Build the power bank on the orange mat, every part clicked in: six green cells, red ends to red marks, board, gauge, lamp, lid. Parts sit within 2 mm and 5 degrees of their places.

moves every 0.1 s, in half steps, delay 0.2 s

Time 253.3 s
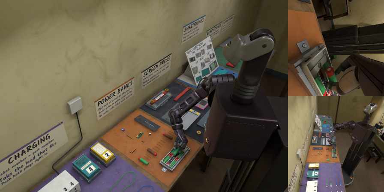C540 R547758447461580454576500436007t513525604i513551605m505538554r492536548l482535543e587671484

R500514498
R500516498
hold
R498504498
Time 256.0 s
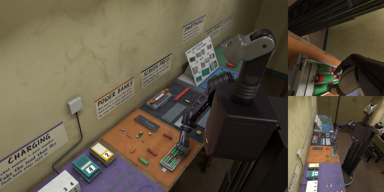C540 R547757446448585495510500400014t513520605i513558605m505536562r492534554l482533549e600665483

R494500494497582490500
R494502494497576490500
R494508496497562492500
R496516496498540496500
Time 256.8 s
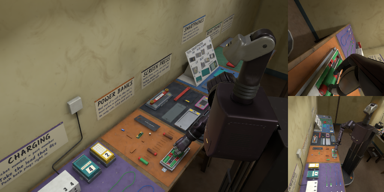C540 R547760446468591527435500424014t510520605i513557605m505536562r492534555l482533550e613669472

R500520502i500503501
Rt505502500
R500510504t505503500i500504502
R500494502t506503500i500505502
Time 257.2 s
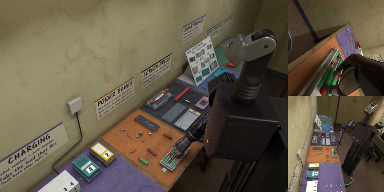C540 R546760445466590527435498424015t510519605i513556604m505536562r492534555l482533550e613670471

R500480502
R498468500t505502499
R498470498t499500500i500499500
R498482496t498499500i500498499
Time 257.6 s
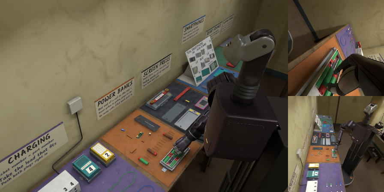C540 R547757446468591527435500424014t515522604i513560606m505536562r492534555l482533550e613667474

Rt497498500
hold
hold
hold
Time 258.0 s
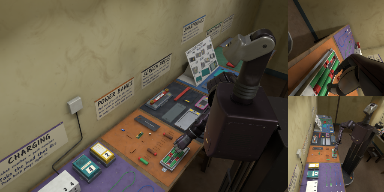C540 R547755446468591527436500424014t513521604i513558605m505536562r492534555l482533550e612665476

hold
hold
R498500500e489496509
Re483494515
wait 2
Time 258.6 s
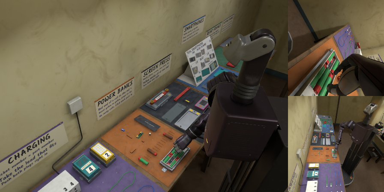C540 R547755446467591527436500424015t513520604i513558605m505536562r492534555l482533550e612665476

hold
R486500495502500500500t500496500i500505500
R469502490504500502500t500494500i500506500
R439506485506500506500
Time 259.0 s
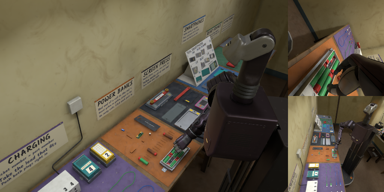C540 R547755446467591527436500424015t513520604i513558605m505536562r492534555l482533550e610664477

R415508479507500509500i500503500
R394510474507500509500
R382512471509502509500
R378514473509502511500
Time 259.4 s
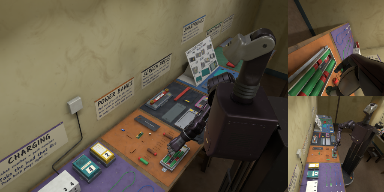C540 R535756443464588531435500424023t513515604i513564605m505536562r492534555l482533550e603669478

R380516471509500511500
R388514471509500511500
R400514474509500509500
R425510480506500506500e446532476
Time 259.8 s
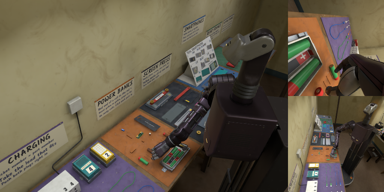C540 R509760438457583537435500424024t513515604i513565605m505536562r492534555l482533550e585683473

R451508488504500504500e463518485
R474504494e481508492
Re494504496
hold
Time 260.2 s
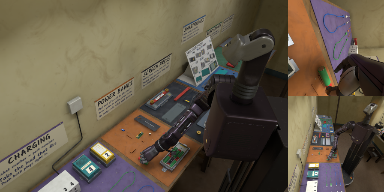C540 R499761435455580539435500424024t513515604i513565605m505536562r492534555l482533550e577688470

R500498498
hold
R500502498t500505500i500496500
R500510498
R502518498500500502500t500505500i500496500
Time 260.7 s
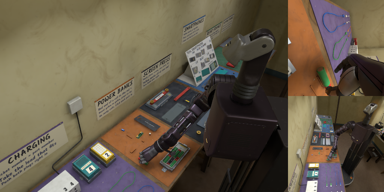C540 R498761435455580539435500424023t513515604i513564605m505536562r492534555l482533550e577688469

R502526500t500504500i500496500
R504526498500498500500t500503500i500496500
R502518500t500503500i500496500
R500508498t500503500i500496500
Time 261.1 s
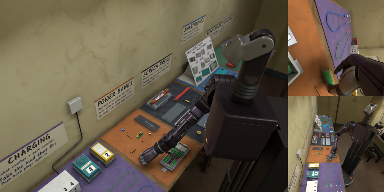C540 R499765435454580539435500424014t513521604i513559605m505536562r492534555l482533550e578690466

Rt500503500i500496500
Rt500503500i500496500
Rt500504500i500496500
Rt500499500i500495500
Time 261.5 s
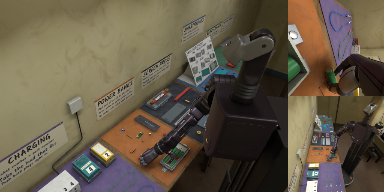C540 R499766435454580539435500424010t513523604i513555605m505536562r492534555l482533550e578691466

Rt500498500i500495500
Rt500502500i500499500
Rt501508498i501495498l500500499
Rt501513497i502490496m500500497r500500497l500500498
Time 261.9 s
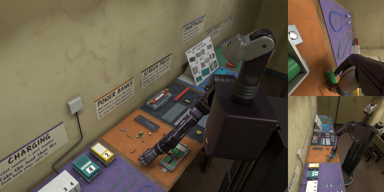C540 R499766435454580539435500424009t513522605i513551606m505536562r492534555l482533550e578691466

Rt501514496i502487495l501500498
R500494498l501501498
R500482498t501513496m500500497r500500498l501501498
R500466498500498500500r500500498
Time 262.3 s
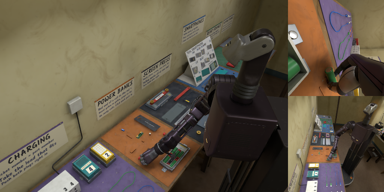C540 R499766435454580539435500424006t513525604i513550605m505536560r492534553l482533548e578691466

R504450498500494500500m500500497r500500498l500500498
R518448499500480500500
R538462501500456500500m500500497r500500498l500500498
R556480502500434500500
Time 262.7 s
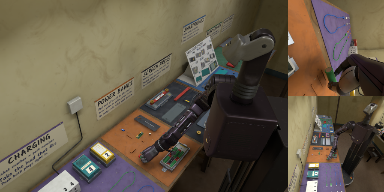C540 R499759435453580538437500422006t513525604i513550605m506537557r492534551l482534546e577688470

R568494501500420500500
R574500502500412500500m500501498r499501498l500501498
R574504502500408500500
R574504504500408500500
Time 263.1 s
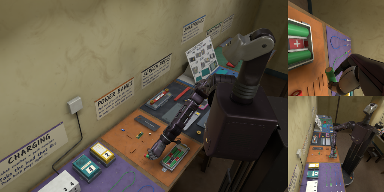C540 R511756434440580511483500402006t513525604i513550605m506537554r492534549l482534544e576673483

R574504502500408498500e471470518
R572504502500410498500e471482510
R572506502502408498500
R562508503502420498500
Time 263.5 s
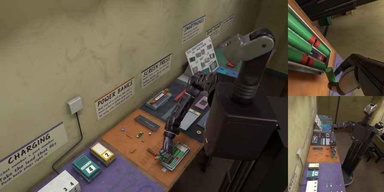C540 R524756434443579480533500406007t513525604i513550605m506538553r491535547l482535543e572668487

R546508502500438498500
R528506500500460498500
hold
hold
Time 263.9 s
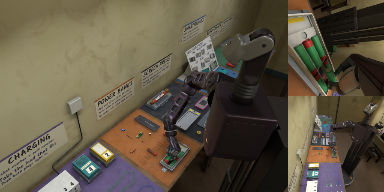C540 R535757434458580456573500431007t513525604i513550605m506538553r491535547l482535543e567667487

R500500498
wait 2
R498504498
R498508496
R500514496
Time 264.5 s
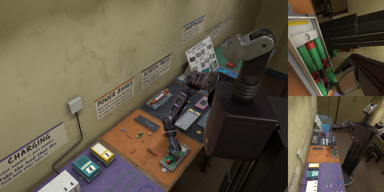C540 R536758434461580454576500435007t513525604i513550605m506538553r491535547l482535543e566667487

R500516498
R500512498
R500506498500498502500
R500500498
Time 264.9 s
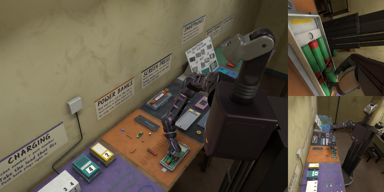C540 R536760434461580454576500435007t513525604i513550605m506538553r491535547l482535543e565669486

R500500498500500500500
hold
Rt500507498i501494498
Rt500499500i500499500
Rt500498500i500502500
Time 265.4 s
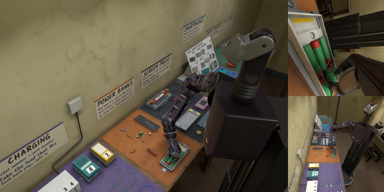C540 R536761433461580454576500436007t513525604i513550605m506538553r491535547l482535543e565670486

Rt500496500i500504500
Rt500496500
hold
Ri499503500
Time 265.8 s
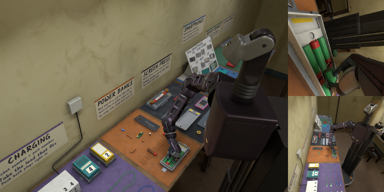C540 R536761433461580454576500435011t513523604i513553605m506538553r491535547l482535543e565670486

Rt500496500
R498496500i500503500
R498490500
R498482498500510500500t501497501
R500478494502526498500t501501501i500501501m500499504r500499503l500500502
R503482492504548494500t500502500m500499506l500499503
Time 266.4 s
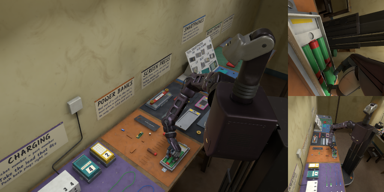C540 R536759434460580455575500434016t513519604i513557605m506538553r491535547l482535543e566668487

R503490492505566492500t500502500i500501500m500498506r500499506l500498505
R503496492505580490500m500500503l500499503
R501498492505584490500m500500502l500500503
R499500492503586488500m500500502r500500502
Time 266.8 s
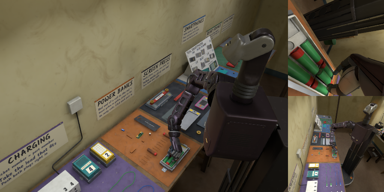C540 R536757433451582471551500414014t513520604i513557605m506536559r491534552l482533547e571665488

R497500490501586488500r500500502
R497500490501586488500m500500502l501500501
R497500490499586490500
R497500492499584490500
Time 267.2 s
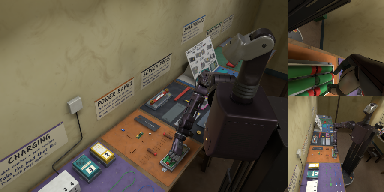C540 R536757433451587504490499400014t513520604i513558605m506536561r491534555l482534549e585667486

R496502496497580492500
R496506498496564494500l500499501
R496516498498542496500
R496522498500520498500
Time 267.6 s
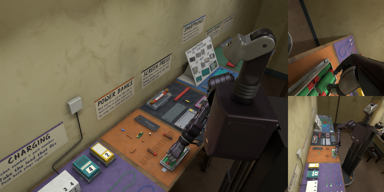C540 R536758433465590524443500418014t513520604i513558605m506536562r491534555l482533549e601674476

R496526498
R496526498
R496520500t502501500i500501501
Rt503505499i501499500
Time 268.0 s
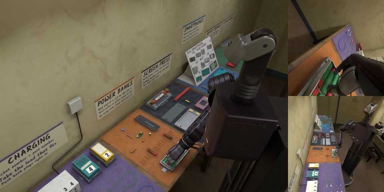C540 R536760433468591527435500424015t511519604i513557604m506536562r491534555l482532550e604677471

Rt503510498i501494499m500501499r500500498l500501498
R498510502500500498500t504515497i502490498m500500497l501500498
R498494502t504514497r500500497e493492513
R500478502t503510498i502490498m500500497l501500498
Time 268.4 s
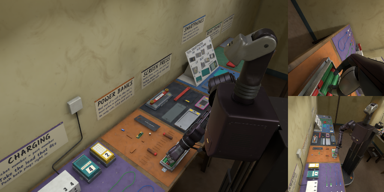C540 R536760432467590527435499424009t510524603i513555604m506537560r491534554l482533549e604678471

R496466502t500490502i499507502m499500502r500500502l500500501
R498470498m499501503r500500502
R498482496
Rm500500502r500500501l500500501
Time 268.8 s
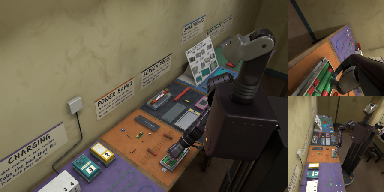C540 R536756433468591527435500424008t513525603i513554605m505536560r492533554l482533549e603675474

Rl500500501
hold
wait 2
R487502511t500488501i500512500
R476504526500498500500t500477501i500524500
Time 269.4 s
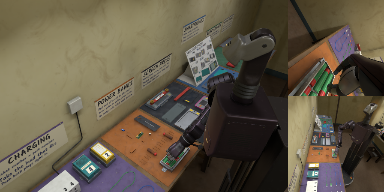C540 R536755433468591527435500424015t513520604i513558605m505536562r492533555l482533550e603674475

R454508553498498500500t500478500
R436510571498496498500t500486499i500513499
R421512590496496498500
R414512598
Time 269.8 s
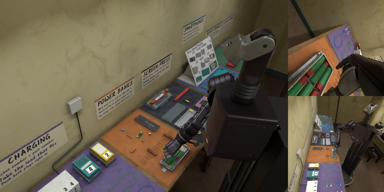C540 R530756439467591526436499423046t513500605i513580606m505536562r492534555l482533550e599673477

R414514600496496498500
R414512600
R412512604498496498500
R412512602498496500500
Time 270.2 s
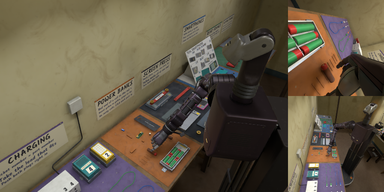C540 R513759460468592523439499421050t513497604i513582605m505536562r492534555l482533550e579668486

R414510598498496500500
R423510586
R441506566498498498500
R463504543
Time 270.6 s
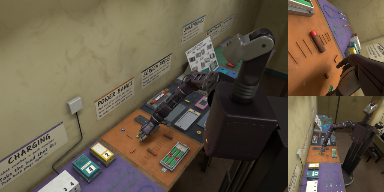C540 R497762478468592521441497420050t513497604i513582605m505536562r492534555l482533550e561667487

R482500523
hold
hold
hold
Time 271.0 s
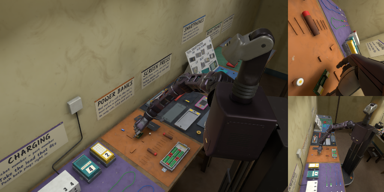C540 R491762485468593520441497419050t513497604i513582605m505536562r492534555l482533550e555669484

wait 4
R502500498
hold
hold
hold
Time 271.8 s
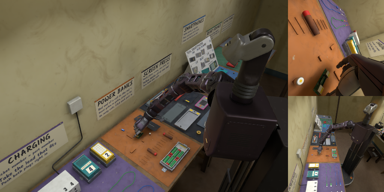C540 R492762485469593520441497419050t513497604i513582605m505536562r492534555l482533550e556669484

R502500498500498500500t500504501i500496501
R504502500t500505501i500495501m500500498r500501498l500500499
R506508500t500503500i500497500m500501500r500501500l501500500
R508512501502498500500t500502500i500498500m500500499r500500499l500500499
R508516501t500501500i500499500m500500498r500500499l500501498
R504518498500498500500m500500501r500500501l500500501
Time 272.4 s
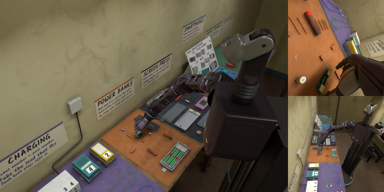C540 R492763485468593520442497419044t513501605i513577606m505537561r492534555l482533550e556670484

R502518498t500502500i500497500m500500499r500500499l501500500
R500514498t500501500i500499500m500500502r500500501l500500501
R500508498t500502500i500499500m500500499r500500499l500500499
Rt500499500i500503500m500500501r500500501l500500501
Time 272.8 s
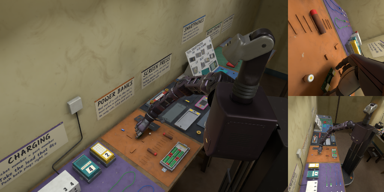C540 R493767485468593519443497418042t513502605i513575606m505537561r492534554l482533549e555673481

Rm500500501
hold
Rt502499499
Rt501503500i500497500
hold
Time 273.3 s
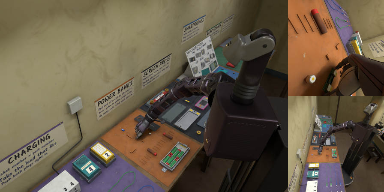C540 R493767485468593520442498418043t511501604i513578606m505537562r492534555l482533550e554673481

Rt501505500
Ri500498499
Rt501505500i500497499
Rt501505501i500497500
Rt501506500i500494500
Ri500494500
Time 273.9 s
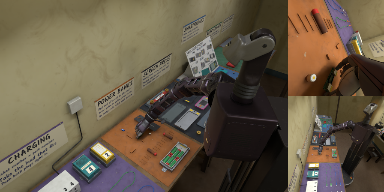C540 R494767485468593520442498418039t511503604i513573605m505537562r492534555l482533550e554673481

Rt501505500
Rt501506500i500495500
Ri500495500
Rt501503501i500499500
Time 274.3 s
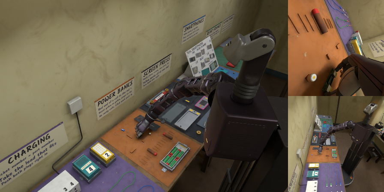C540 R494767485468593520442498418036t511503604i512566605m505537562r492534555l482533550e555673481

Rt501506501i500497500m500500499r500500499l500500499
Rm500500498r500500498l500500498
Rt502507500m500500497
R498500500r500500498l500500498
R498490500m500500498
R498474498r500500498
R502456496500502502500t500505500i501496499
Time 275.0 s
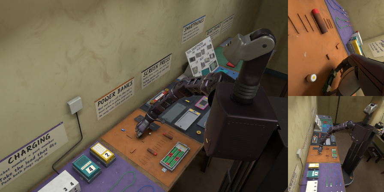C540 R494767485468593520442498418035t512504604i512566605m505537559r492534553l482533548e554673481

R513446493500508502500
R529454486500522502500
R546470475500536500500
R559486468498544500500
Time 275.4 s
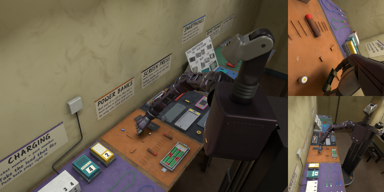C540 R494759485468592521440497420035t512505604i513567605m505537559r492534552l482533547e558667486

R563494465498548500500
R565498467500550500500
R567498469500552500500e612542458
R573500469502558500500
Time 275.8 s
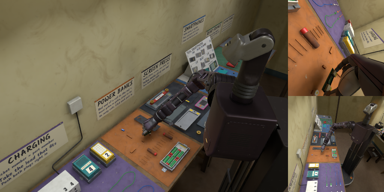C540 R505757479476593528420497441034t512505604i513567605m505537559r492534552l482533547e575666488

R583500462502568502500
R598500457502578500500
R606500456500584500500
R606500454500586500500
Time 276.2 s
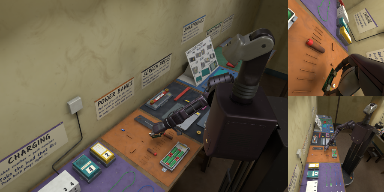C540 R523757472491593536402497483034t512505604i513567605m505537559r492534552l482533547e603677472

R604502454502584500500e585538338
R600504454502580498500
R588506457502572498500
R571508463500560500500
